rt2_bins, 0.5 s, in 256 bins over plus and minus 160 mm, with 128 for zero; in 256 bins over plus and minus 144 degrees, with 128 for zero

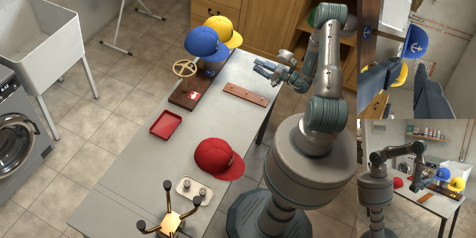R 472 -289 239, 99 14 6, -6 -2 100, 26. Base. Camera -65 917 1422, 40 -45 -80, -75 -66 0

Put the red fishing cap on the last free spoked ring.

0 128 129 128 128 128 128 181 92 179 128
